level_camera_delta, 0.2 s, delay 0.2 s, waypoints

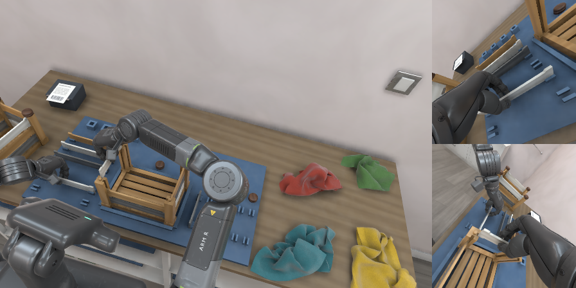R -254 798 566, -1 100 0, -95 -1 32, 1, tips 15 38 125, 25 54 126, 6 55 125, -10 43 56, -22 42 51. L -448 953 570, 1 100 0, -25 0 -97, 7, tips 15 -36 125, 24 -58 126, 6 -58 125, -10 -41 66, -22 -39 60. Base. Camera 1003, 9 77 63, 99 -11 0

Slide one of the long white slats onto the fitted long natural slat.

R500505499500500500499t502512496i498492497m500495497r500500500l500500500 L500501500500501501493t500494498i500505500m500503499r500500500l500500498 B500500500
